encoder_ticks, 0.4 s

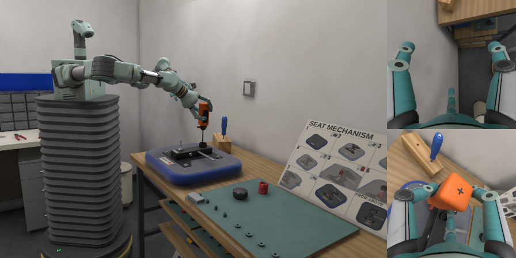R joints 102 41 -111 82 -105 34 -84, 730 -201 239, 68 36 -64, 53 -84 10, 44, tips 0 -38 146, 22 15 145, -24 11 145. L joints 62 61 -38 113 -132 103 -108, 535 305 266, 50 -31 -81, -51 -86 1, 142, tips 0 82 147, 71 -41 147, -71 -41 147. Torso joints 414. Base. Camera 768 -1505 479, -7 97 -24, 100 8 3
3213,2511,782,2983,851,2438,1096,44,0,-38,146,22,15,145,-24,11,145,2757,2743,1619,3337,543,3215,814,142,0,82,147,71,-41,147,-71,-41,147,414,0,0,2048

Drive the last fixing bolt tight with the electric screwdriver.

3204,2511,782,2982,844,2431,1101,29,0,-7,134,14,-7,137,-14,-4,138,2758,2742,1618,3335,542,3216,813,142,0,82,147,71,-41,147,-71,-41,147,414,0,0,2048
